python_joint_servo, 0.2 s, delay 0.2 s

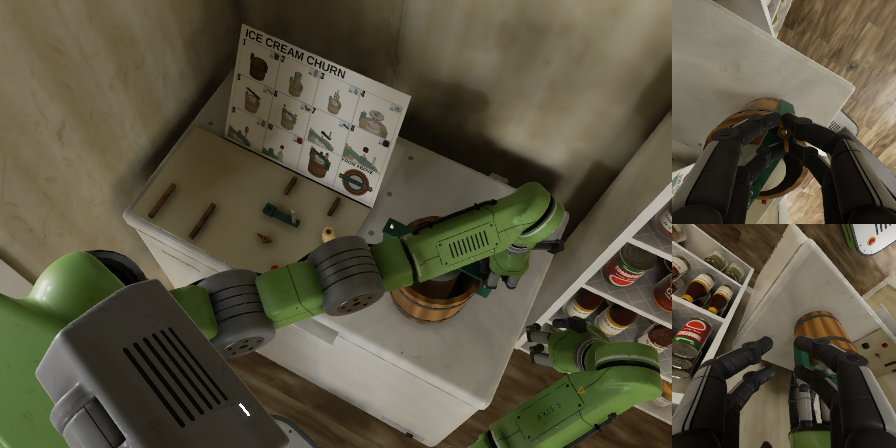R joints 18 -3 71 52 153 141 -24, 573 -244 276, 27 36 -89, -80 60 0, 22, tips 18 -19 147, 18 19 147, -18 19 147, -18 -19 147. L joints -28 58 20 19 139 120 -153, 630 -99 230, 0 0 -100, -77 -64 0, 0, tips 19 4 144, 18 -10 146, -18 -3 145, -18 11 146. Torso joints 836. Base. Camera 97 -167 1370, 32 29 -90, 66 -75 0
right.servo_j([0.314, -0.048, 1.244, 0.916, 2.666, 2.453, -0.412])
right.gripper.move(0.022)
right.move_thumb(0.018, -0.019, 0.147)
right.move_index(0.018, 0.019, 0.147)
right.move_middle(-0.018, 0.019, 0.147)
right.move_ring(-0.018, -0.019, 0.147)
left.servo_j([-0.497, 1.009, 0.351, 0.335, 2.428, 2.092, -2.668])
left.gripper.move(0.000)
left.move_thumb(0.019, 0.004, 0.144)
left.move_index(0.018, -0.010, 0.146)
left.move_middle(-0.018, -0.003, 0.145)
left.move_ring(-0.018, 0.011, 0.146)
torso.move(0.836)
base.move(0.000, 0.000, 0.000)

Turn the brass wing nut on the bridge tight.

right.servo_j([0.315, -0.046, 1.242, 0.915, 2.666, 2.452, -0.411])
left.servo_j([-0.497, 1.014, 0.348, 0.330, 2.431, 2.089, -2.686])
left.gripper.move(0.003)
left.move_thumb(0.019, 0.007, 0.145)
left.move_index(0.018, -0.012, 0.147)
left.move_middle(-0.018, -0.005, 0.145)
left.move_ring(-0.018, 0.014, 0.146)
